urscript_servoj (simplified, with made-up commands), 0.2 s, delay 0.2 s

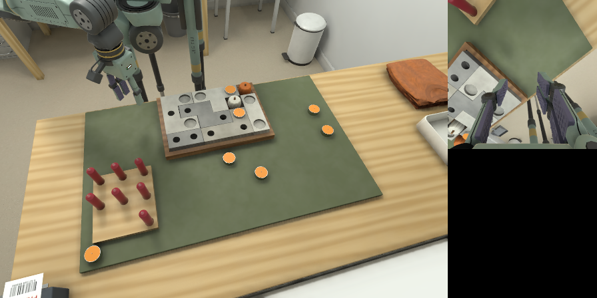R joints 75 111 -55 132 -51 98 94, 504 6 155, 0 1 -100, -45 -89 -1, 50. Torso joints 617. Base. Camera 1011 282 701, -53 0 -85, -4 100 3
servoj([1.3043, 1.9341, -0.9680, 2.3031, -0.8901, 1.7152, 1.6403])
rq_move(148)
set_torso([0.617])
set_base([0.000, 0.000, 0.0000])

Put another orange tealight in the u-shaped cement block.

servoj([1.1132, 1.9373, -1.1709, 1.9867, -1.0636, 1.7543, 1.4068])
set_torso([0.616])
set_base([0.000, 0.000, 0.0001])
